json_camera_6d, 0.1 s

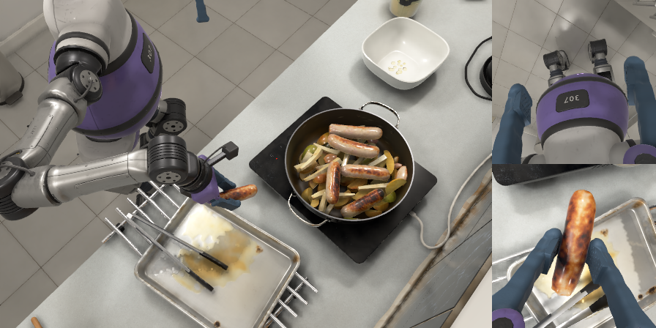R -34 67 932, 49 35 80, 25 82 -52, 28. L -109 -409 1096, 7 46 89, 5 89 -46, 100. Camera 1030, -7 -46 -89
{"right": {"position": [-0.034, 0.067, 0.932], "rotation": [0.836, -0.451, -0.313, 0.249, 0.820, -0.516], "gripper": 0.028}, "left": {"position": [-0.109, -0.409, 1.096], "rotation": [0.996, -0.076, -0.038, 0.050, 0.886, -0.462], "gripper": 0.100}}

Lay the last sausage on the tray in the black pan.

{"right": {"position": [0.000, 0.058, 0.923], "rotation": [0.829, -0.462, -0.316, 0.245, 0.807, -0.537], "gripper": 0.021}, "left": {"position": [-0.109, -0.409, 1.096], "rotation": [0.997, -0.075, -0.036, 0.050, 0.886, -0.462], "gripper": 0.100}}
